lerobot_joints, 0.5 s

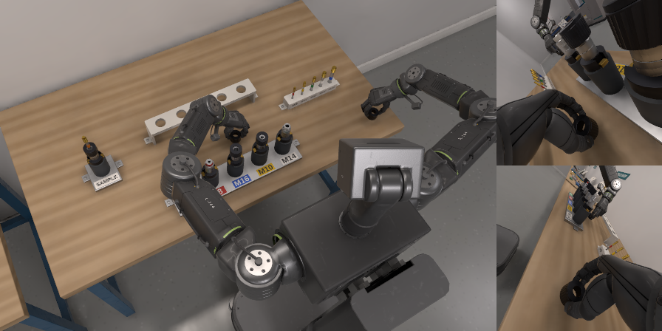R joints 90 83 -119 80 138 -54 -91, 422 -471 55, 0 0 -100, 46 89 0, 31, tips 13 15 104, 20 58 105, 5 58 105, -8 34 51, -18 33 46. L joints 82 13 -108 57 133 -53 -76, 561 -9 49, 0 1 -100, 18 98 1, 30, tips 12 -16 105, 20 -58 105, 5 -59 105, -8 -34 51, -18 -34 46. Torso joints 774. Base. Camera -79 367 1284, 38 -26 -89, -48 -87 5
{"right_j1.pos": 89.9, "right_j2.pos": 83.4, "right_j3.pos": -118.7, "right_j4.pos": 80.4, "right_j5.pos": 138.4, "right_j6.pos": -53.9, "right_j7.pos": -91.1, "right_grip.pos": 38, "right_thumb_x.pos": 12.6, "right_thumb_y.pos": 14.8, "right_thumb_z.pos": 104.3, "right_index_x.pos": 19.8, "right_index_y.pos": 58.5, "right_index_z.pos": 105.4, "right_middle_x.pos": 5.4, "right_middle_y.pos": 58.2, "right_middle_z.pos": 105.1, "right_ring_x.pos": -7.8, "right_ring_y.pos": 33.6, "right_ring_z.pos": 50.6, "right_little_x.pos": -17.5, "right_little_y.pos": 33.3, "right_little_z.pos": 45.8, "left_j1.pos": 81.7, "left_j2.pos": 13.2, "left_j3.pos": -108.0, "left_j4.pos": 56.6, "left_j5.pos": 132.5, "left_j6.pos": -53.2, "left_j7.pos": -75.7, "left_grip.pos": 38, "left_thumb_x.pos": 12.5, "left_thumb_y.pos": -15.8, "left_thumb_z.pos": 104.6, "left_index_x.pos": 20.5, "left_index_y.pos": -58.2, "left_index_z.pos": 105.4, "left_middle_x.pos": 5.4, "left_middle_y.pos": -59.1, "left_middle_z.pos": 105.4, "left_ring_x.pos": -8.3, "left_ring_y.pos": -33.8, "left_ring_z.pos": 50.9, "left_little_x.pos": -17.7, "left_little_y.pos": -33.7, "left_little_z.pos": 45.5, "t1.pos": 773.9, "forward.pos": 0.0, "left.pos": 0.0, "turn_left.pos": 0.0}

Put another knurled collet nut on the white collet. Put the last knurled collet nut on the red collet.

{"right_j1.pos": 101.3, "right_j2.pos": 83.9, "right_j3.pos": -111.2, "right_j4.pos": 91.4, "right_j5.pos": 128.0, "right_j6.pos": -70.6, "right_j7.pos": -80.5, "right_grip.pos": 19, "right_thumb_x.pos": 13.5, "right_thumb_y.pos": 30.9, "right_thumb_z.pos": 101.3, "right_index_x.pos": 18.8, "right_index_y.pos": 50.5, "right_index_z.pos": 103.5, "right_middle_x.pos": 5.4, "right_middle_y.pos": 50.2, "right_middle_z.pos": 103.1, "right_ring_x.pos": -7.9, "right_ring_y.pos": 34.6, "right_ring_z.pos": 47.4, "right_little_x.pos": -17.6, "right_little_y.pos": 34.5, "right_little_z.pos": 42.9, "left_j1.pos": 100.2, "left_j2.pos": 23.3, "left_j3.pos": -119.8, "left_j4.pos": 83.3, "left_j5.pos": 127.9, "left_j6.pos": -33.2, "left_j7.pos": -39.1, "left_grip.pos": 20, "left_thumb_x.pos": 13.5, "left_thumb_y.pos": -31.1, "left_thumb_z.pos": 101.6, "left_index_x.pos": 19.2, "left_index_y.pos": -50.9, "left_index_z.pos": 103.5, "left_middle_x.pos": 5.3, "left_middle_y.pos": -51.5, "left_middle_z.pos": 103.2, "left_ring_x.pos": -8.2, "left_ring_y.pos": -34.7, "left_ring_z.pos": 47.3, "left_little_x.pos": -17.9, "left_little_y.pos": -34.7, "left_little_z.pos": 43.0, "t1.pos": 773.0, "forward.pos": 0.1, "left.pos": 0.0, "turn_left.pos": 0.0}
